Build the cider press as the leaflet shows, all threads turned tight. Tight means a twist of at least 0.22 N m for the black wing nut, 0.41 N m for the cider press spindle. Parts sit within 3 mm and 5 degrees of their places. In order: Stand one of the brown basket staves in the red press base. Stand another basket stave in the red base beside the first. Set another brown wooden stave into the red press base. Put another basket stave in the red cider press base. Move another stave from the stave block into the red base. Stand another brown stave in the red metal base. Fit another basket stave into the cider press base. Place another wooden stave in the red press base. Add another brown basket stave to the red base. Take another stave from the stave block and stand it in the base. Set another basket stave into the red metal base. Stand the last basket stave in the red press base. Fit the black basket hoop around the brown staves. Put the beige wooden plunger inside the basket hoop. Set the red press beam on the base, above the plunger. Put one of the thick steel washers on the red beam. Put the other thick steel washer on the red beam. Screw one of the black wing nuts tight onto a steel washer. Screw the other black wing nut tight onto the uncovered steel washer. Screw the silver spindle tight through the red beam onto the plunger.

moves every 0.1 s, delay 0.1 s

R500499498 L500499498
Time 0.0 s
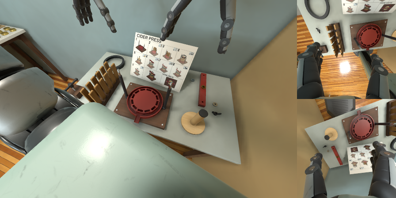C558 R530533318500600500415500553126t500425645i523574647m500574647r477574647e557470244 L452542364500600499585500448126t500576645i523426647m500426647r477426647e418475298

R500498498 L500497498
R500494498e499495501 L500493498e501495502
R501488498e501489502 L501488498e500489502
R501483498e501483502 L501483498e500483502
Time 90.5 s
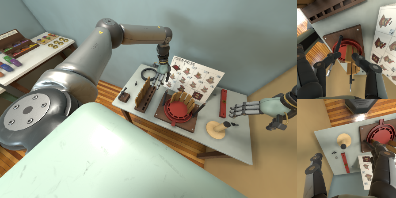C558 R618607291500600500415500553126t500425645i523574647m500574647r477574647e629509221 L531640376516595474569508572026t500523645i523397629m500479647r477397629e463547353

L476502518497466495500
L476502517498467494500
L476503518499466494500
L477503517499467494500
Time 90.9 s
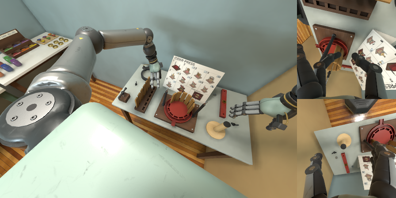C558 R618607291500600500415500553126t500425645i523574647m500574647r477574647e629509220 L521641384535592483526508596026t500523645i523397629m500479647r477397629e441553353

L478503516500467494500
L479503515501466494500
L480503514502465494500
L482503512502467494500
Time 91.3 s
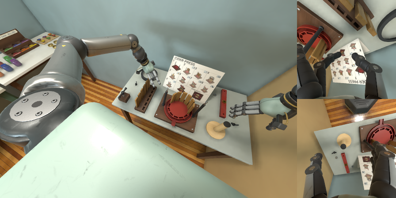C558 R618607291500600500415500553126t500425645i523574647m500574647r477574647e630509221 L512643393546589505476507597026t500523645i523397629m500479647r477397629e422559347

L484504511503467494500
L485505510504466494500
L484508511504466495500
L484512512504469496500
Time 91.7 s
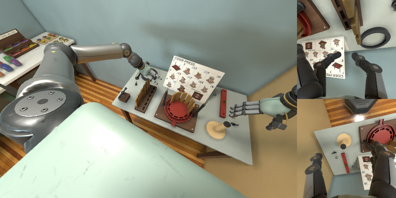C558 R618607291500600500415500553126t500425645i523574647m500574647r477574647e630509221 L506645399544584532432507573026t500523645i523397629m500479647r477397629e411562341

L488516510504475497500
L493517505503482498500
L497512501502490500500e508505504
L499505499
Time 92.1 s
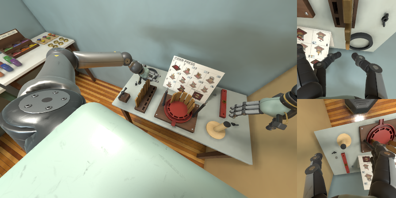C558 R618607291500600500415500553126t500425645i523574647m500574647r477574647e630509221 L501652403533581549412508546026t500523645i523397629m500479647r477397629e410566340

L500500499500500500500
hold
hold
hold
hold
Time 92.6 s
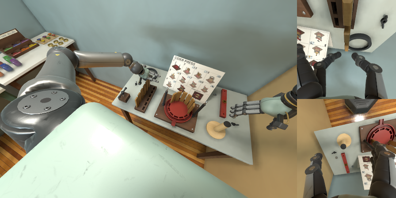C558 R618607291500600500415500553126t500425645i523574647m500574647r477574647e629509221 L501652403532581550411507546026t500523645i523397629m500479647r477397629e411566341

hold
L501499498
L502498497
hold
hold
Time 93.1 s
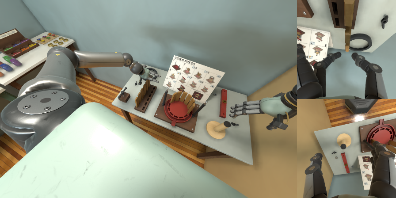C558 R618607291500600500415500553126t500425645i523574647m500574647r477574647e629509221 L501652403532581550411507546026t500523645i523397629m500479647r477397629e411566341

hold
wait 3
L501509500
L501518501499500500500
L501521501
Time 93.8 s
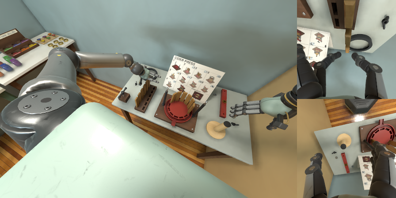C558 R618607291500600500415500553126t500425645i523574647m500574647r477574647e629509221 L502655403532581549411507546026t500523645i523397629m500479647r477397629e411567341

L500518500t500498500m500502500
L500511499t500495500m500506500
L499505499
Lt500495500m500506500
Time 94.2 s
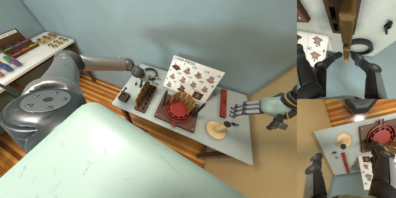C558 R618607291500600500415500553126t500425645i523574647m500574647r477574647e629509221 L502662403532581549411508546021t500520645i523397629m500482647r477397629e414570341

Lt500495500m500506500
Lt500495500m500506500
Lt500495500m500506500
Lt500498500m500503500
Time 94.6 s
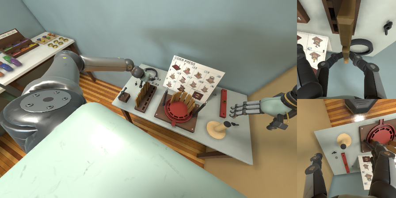C558 R618607291500600500415500553126t500425645i523574647m500574647r477574647e629509221 L502662403532581549411508546010t500515645i523397629m500488647r477397629e414570341

Lt500491496i500502502m500515493r500502502
L500497498t500482491i500506505m500528483r500506505
L500485498t500475486m500537475
L500470499i500506505r500506505
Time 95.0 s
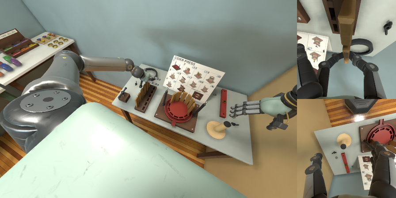C558 R618607291500600500415500553126t500425645i523574647m500574647r477574647e629509221 L502662403532581549411508546006t500514645i523399631m500490647r477399631e414570341

L502458498i500506505r500506505
L506451495i500506505r500506505
L513446490i500507505r500507505e505481506
L521445485
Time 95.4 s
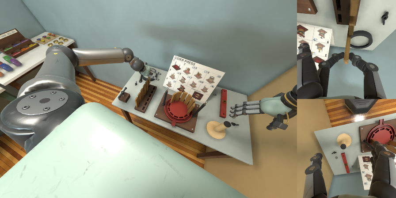C558 R618607291500600500415500553126t500425645i523574647m500574647r477574647e630509221 L503643402532581549411508546005t500513644i523407637m500490646r477407637e411564341

L531450479
L539458473i500503502r500502501
L543464469i500503502r500503501
L543468467e545489517
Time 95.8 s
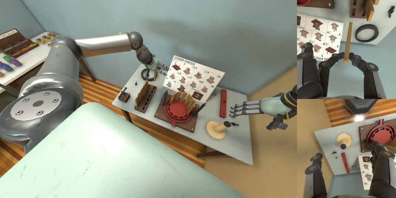C558 R618607291500600500415500553126t500425645i523574647m500574647r477574647e629509221 L517623393532581549411507546005t500513644i523412641m500490646r477412641e418558346

L542468462i500501500r500504502e546478517
L536468458500500500500r500506503e545462513
L529468452i500501500r500506503e541447507
L521471449i500503502r500505502e539443501
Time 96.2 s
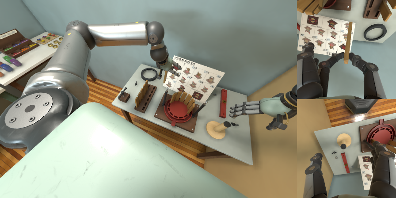C558 R618607291500600500415500553126t500425645i523574647m500574647r477574647e629509221 L533609376532581549412507546005t500513644i523414642m500490646r477418643e436548352

L518479446i500505502r500504502e542443495
L517492446e546446490
L512519456e544472492
L508543469i500503501e539506499
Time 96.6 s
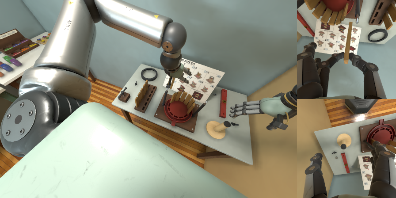C558 R618607291500600500415500553126t500425645i523574647m500574647r477574647e629509221 L541603355532580550411507546005t500513644i523419644m500490646r477422645e454524351

L504558480e531530505
L502561489e523539506
L500559494500501499500e515540505
L499555496
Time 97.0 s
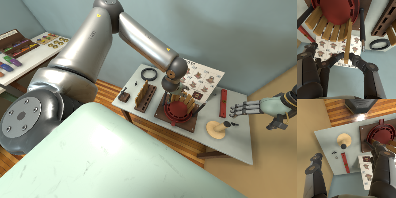C558 R618607291500600500415500553126t500425645i523574647m500574647r477574647e629509221 L543628347532581549411507546005t500513644i523422644m500490646r477423645e469532351

L498542497
L498527498
L498514499
L499505500500500500500
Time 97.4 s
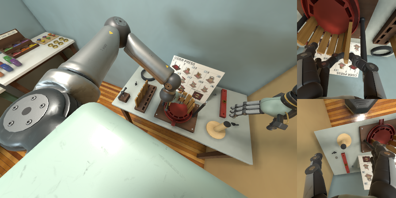C558 R618607291500600500415500553126t500425645i523574647m500574647r477574647e629509221 L543645346532581549412507546005t500513644i523422645m500490646r477423646e471545352

hold
hold
L499499499
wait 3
L498499499
hold
L498499500
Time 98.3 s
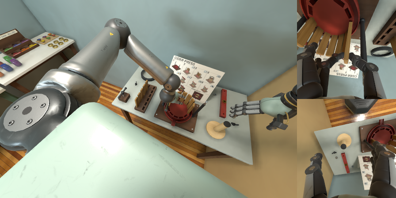C558 R618607291500600500415500553126t500425645i523574647m500574647r477574647e629509221 L543646346532581549412507546005t500513644i523422645m500490646r477423646e471547352

hold
hold
L499499499
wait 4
L500501500
L501503501501501499500
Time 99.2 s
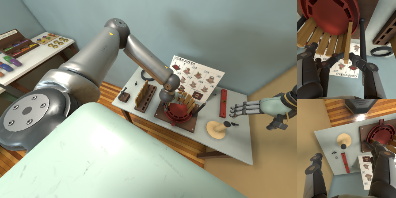C558 R618607291500600500415500553126t500425645i523574647m500574647r477574647e629509221 L543646346532581549412507546005t500513644i523422645m500490646r477423646e471547352

L500503501
L499501501500501499500
L500500501
L500501501
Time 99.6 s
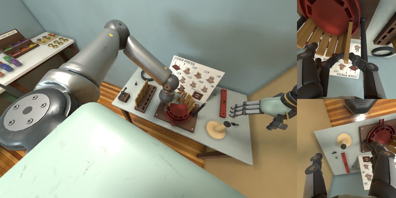C558 R618607291500600500415500553126t500425645i523574647m500574647r477574647e629509221 L543647347534580549412508547005t500513644i523422645m500490646r477423646e470548352

hold
hold
hold
L500502499
L500505500
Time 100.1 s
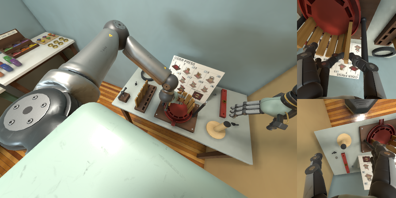C558 R618607291500600500415500553126t500425645i523574647m500574647r477574647e629509221 L544648347534580549412508548005t500513644i523422645m500490646r477423646e470548352

L499507500
L498508499
L499510499e503504499
L499511499
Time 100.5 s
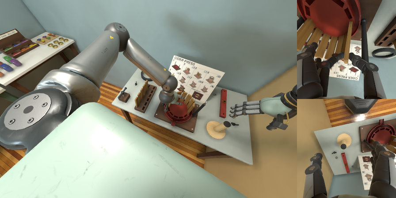C558 R618607291500600500415500553126t500425645i523574647m500574647r477574647e629509221 L544651347534580549412508548005t500513644i523422645m500490646r477423646e470550352

L499510499
L499509499
L499505499
hold
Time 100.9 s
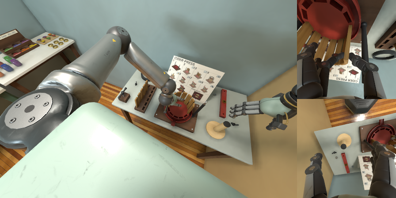C558 R618607291500600500415500553126t500425645i523574647m500574647r477574647e629509221 L544656347534580549412508548005t500513644i523422645m500490646r477423646e471553352

hold
L499502500500500501500
hold
hold
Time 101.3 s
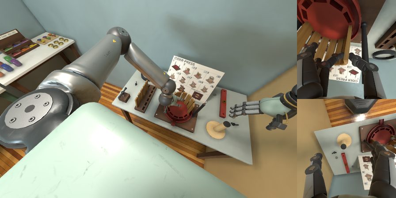C558 R618607291500600500415500553126t500425645i523574647m500574647r477574647e629509221 L544656348534580549412508548005t500512644i523422645m500490646r477423646e471553352

L498501500t500483492m500529484
Lt500494498m500511496
Lt500501500m500500501
L499501499m500499500
hold
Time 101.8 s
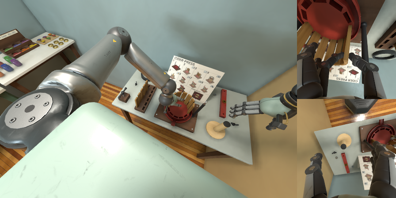C558 R618607291500600500415500553126t500425645i523574647m500574647r477574647e629509221 L544656348534580549412507548008t500514644i523422645m500488647r477423646e471553352

L499499500t500501500m500500499
L499497499t500503500m500499499
L498494499t500508500i500492496m500492499r500492496
L494482498497500501500t500510500i500487493m500491499r500486492
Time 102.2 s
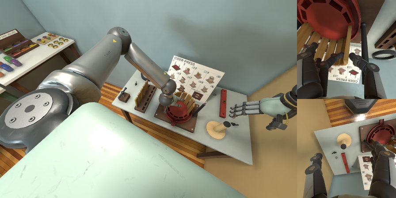C558 R618607291500600500415500553126t500425645i523574647m500574647r477574647e629509221 L544656347534580549412507548012t500516644i523422645m500486647r477422645e471553352

L486471495493500503500t500507500i500486492m500493500r500481488
L469471490489500505500t500503501i500487491r500485490e470472504
L453477486487499507500t500500501i500489492r500489492
L444486484486499507500i500492494r500493494
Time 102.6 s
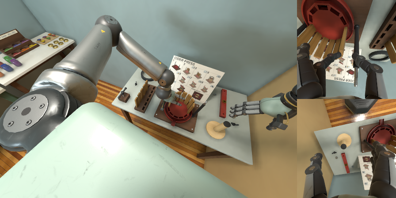C558 R618607291499600500415500553126t500425645i523574647m500574647r477574647e629509221 L534645344529587539412508547027t500523645i523406635m500479646r477404634e463545353

L440495485487499506500i500495496r500495496
L436499493487499506500i500496497
L438500503488500506500e430497486
L439500513487500506500
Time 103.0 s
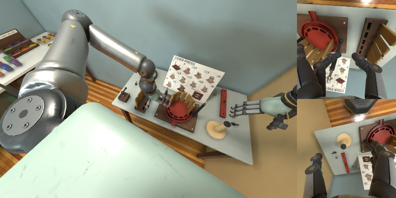C558 R618607291500600500415500553126t500425645i523574647m500574647r477574647e629509221 L509643340520595522411509544026t500523645i523398630m500479646r477397629e438541352

L442501521487500506500
L446506523487499506500
L452512522488499506500
L467518515491500505500e489511494
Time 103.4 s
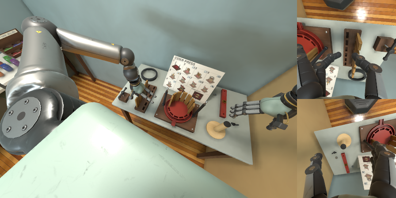C558 R618607291500600500415500553126t500425645i523574647m500574647r477574647e630509221 L485645349512599503410509542026t500523645i523397629m500479646r477397629e411542343

L486519506495500503500e500512501
L496513501e504507503
L499505500e503502502
hold
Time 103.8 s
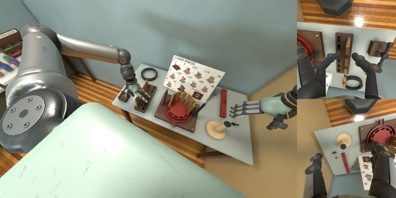C558 R618606291500600500415500553126t500425645i523574647m500574647r477574647e629509221 L478651351508600496409509541026t500523645i523397629m500479646r477397629e407546340

L500499498
hold
hold
hold
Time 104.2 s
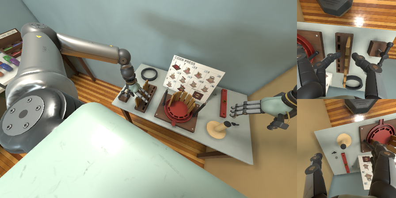C558 R618606291500600500415500553126t500425645i523574647m500574647r477574647e629509221 L478651352508600496409509541026t500523645i523397629m500479646r477397629e407546341

hold
hold
L501499498
hold
hold
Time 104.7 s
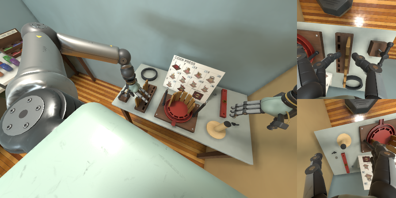C558 R618606291500600500415500553126t500425645i523574647m500574647r477574647e629509221 L478651351508600497409509541026t500523645i523397629m500479646r477397629e408546341

hold
L500509500
L500518500499500501500
L499521499
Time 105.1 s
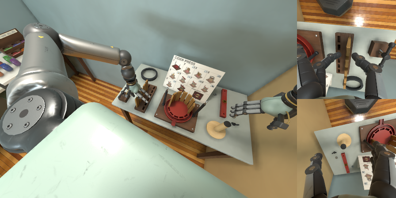C558 R618606291500600500415500553126t500425645i523574647m500574647r477574647e629509221 L478654352508600496409509541026t500523645i523397629m500479646r477397629e408546341

L500518499t500498500m500501501
L499511499t500494500m500504501
L500505499m500505500
L500501499t500494500m500506500
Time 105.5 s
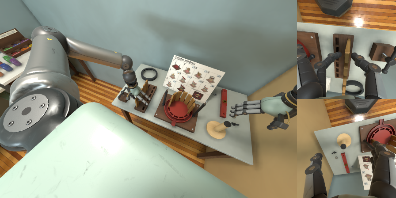C558 R618606291500600500415500553126t500425645i523574647m500574647r477574647e629509221 L478661352507600495409509541022t500520645i523397629m500480647r477397629e411549343

Lt500494500m500506500
Lt500494500m500506500
Lt500494500m500506500
Lt500499500m500503500
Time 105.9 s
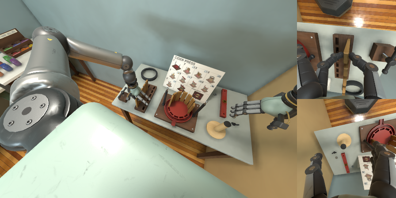C558 R618606291500600500415500553126t500425645i523574647m500574647r477574647e629509221 L478661352507600495409509541010t500514645i523397629m500486647r477397629e411549343

Lt500491496i500502501m500515493r500501501
L500497499t500482490i500504504m500529483r500504504
L500486499t500475485i500506505m500537475r500507506
L501472498500499500500i500506505m500536477r500507506
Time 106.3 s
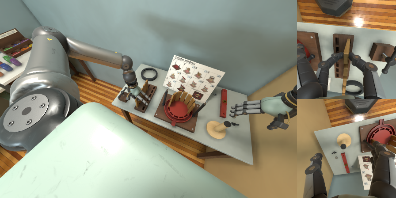C558 R618606291500600500415500553126t500425645i523574647m500574647r477574647e629509221 L478660352507600495409508541006t500512645i523400631m500489646r477399631e411549343

L509463497500497499500t500476487i500506505r500506505e501485499
L520460495500495500500i500506505m500537476r500507505
L536466492500492500500i500507505r500506504
L550473490500489500500
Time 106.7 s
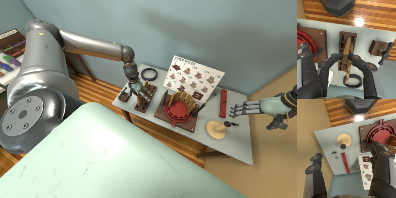C558 R618607291500600500415500553126t500425645i523574647m500574647r477574647e630509221 L485645351508600496407509536005t500511644i523407637m500489646r477408638e411544343

L558478489500488500500r500505503
L559482488500489500500i500503502r500505503e558488518
L558485487500489500500i500503502r500505503e559489514
L557487488500489500500e558494510
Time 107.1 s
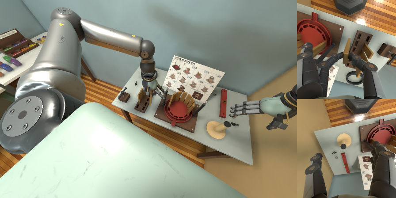C558 R618607291500600500415500553126t500425645i523574647m500574647r477574647e629509221 L509637346508600498402508520005t500511644i523412641m500489646r477414641e431539350

L557492487500488500500r500503502e559497506
L559497488500487499500e560500502
L553509489500488499500e557509498
L545520491500489499500r500500499e549514496
